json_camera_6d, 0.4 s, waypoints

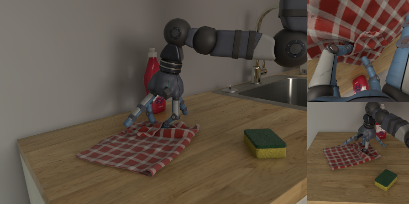R 15 57 743, -19 93 33, -67 -36 65, 33, tips 0 -25 147, 115 0 129, 0 24 147, -115 0 129. Base. Camera 276, -7 -96 -26
{"arm": {"position": [0.015, 0.057, 0.743], "rotation": [-0.722, 0.098, -0.685, -0.667, -0.363, 0.650], "gripper": 0.033, "thumb": [0.000, -0.025, 0.147], "index": [0.115, 0.000, 0.129], "middle": [0.000, 0.024, 0.147], "ring": [-0.115, 0.000, 0.129]}, "base": [0.000, 0.000, 0.000]}

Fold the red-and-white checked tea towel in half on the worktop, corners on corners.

{"arm": {"position": [0.007, 0.044, 0.742], "rotation": [-0.721, 0.098, -0.686, -0.668, -0.363, 0.650], "gripper": 0.033, "thumb": [0.000, -0.025, 0.147], "index": [0.115, 0.000, 0.129], "middle": [0.000, 0.025, 0.147], "ring": [-0.115, 0.000, 0.129]}, "base": [0.000, 0.000, 0.000]}
